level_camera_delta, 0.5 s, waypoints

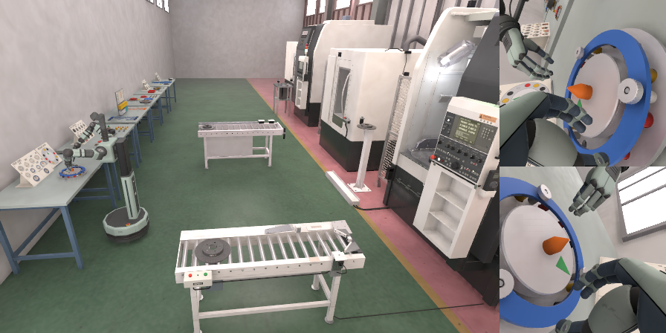R -2053 1344 3079, -25 96 -9, -8 -11 -99, 37, tips 12 15 104, 20 64 105, 5 64 105, -8 34 55. L -1966 1367 2868, -29 96 -5, 36 6 -93, 35, tips 12 -16 104, 20 -63 105, 5 -63 105, -8 -34 55. Base. Camera 2307, 1 41 91, 100 -1 0

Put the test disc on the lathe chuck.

R496538506503446513501t500501500i500499500m500500500r500500500 L500517502499495506501t500501500i500500499m500500499r500500500 B500500500
